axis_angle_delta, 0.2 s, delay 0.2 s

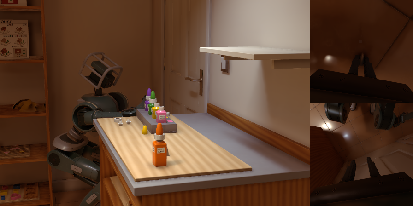R 358 24 664, 0 1 -100, -37 93 2, 33. L 93 379 13, 1 1 -100, 69 72 1, 15. Base. Camera 1186 -2393 1320, -31 93 -18, 95 31 0

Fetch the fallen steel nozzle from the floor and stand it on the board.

right position: 0.0 0.0 0.2
left position: 0.0 0.1 0.2; gripper: 1.1
base: 0.0 0.0 0.0
